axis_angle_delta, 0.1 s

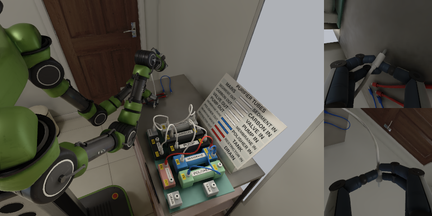R 617 339 1252, 42 88 -22, -57 44 69, 3, tips 0 -9 125, 12 10 131, -12 12 132. L 604 360 872, 55 -41 -73, -50 54 -68, 0, tips 0 8 128, 12 -12 131, -12 1 127. Base. Camera 250 -514 1757, 30 65 -70, 91 -41 1

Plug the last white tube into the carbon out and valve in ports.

right position: -1.4 -2.7 -0.4; rotation: 0.50 0.85 0.12 8.1; gripper: 0.0; thumb: 0.0 1.8 -1.4; index: 0.0 -1.9 -1.3; middle: 0.0 -2.2 -1.5
left position: 0.5 -0.2 3.8; rotation: -0.01 -0.58 -0.82 1.8; thumb: 0.0 -1.9 -1.4; index: 0.0 2.6 -2.0; middle: 0.0 1.1 -0.9
base: 0.0 0.0 0.0
